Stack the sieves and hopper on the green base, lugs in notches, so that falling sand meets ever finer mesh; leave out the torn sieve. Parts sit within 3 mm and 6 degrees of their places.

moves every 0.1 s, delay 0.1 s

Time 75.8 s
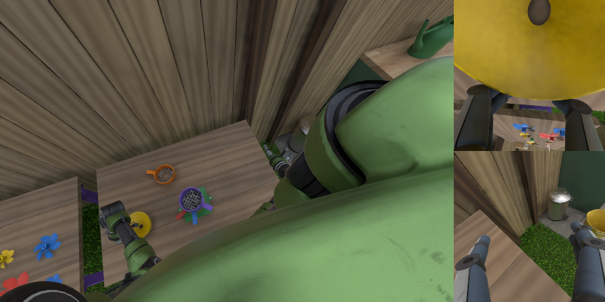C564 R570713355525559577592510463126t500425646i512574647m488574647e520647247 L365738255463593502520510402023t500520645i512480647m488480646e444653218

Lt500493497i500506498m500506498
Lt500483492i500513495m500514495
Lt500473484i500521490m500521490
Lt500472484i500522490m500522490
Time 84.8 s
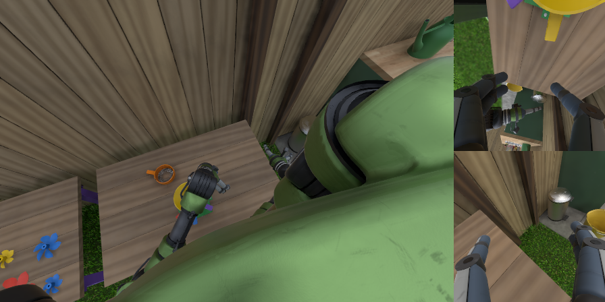C564 R570714355525559577592510463126t500425646i512574647m488574647e519647247 L492682304537592509448513585070t500544646i512457647m488457647e442653211

hold
hold
hold
hold
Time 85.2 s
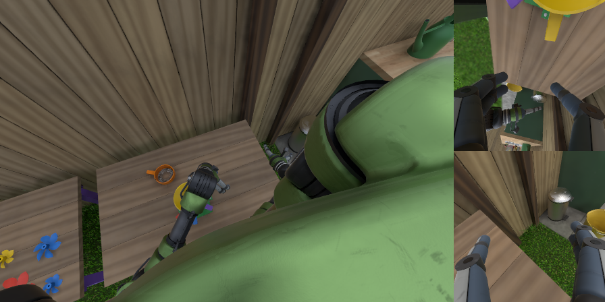C564 R570714355525559577592510463126t500425646i512574647m488574647e519647247 L492682304537592509448513585070t500544646i512457647m488457647e442653211

done
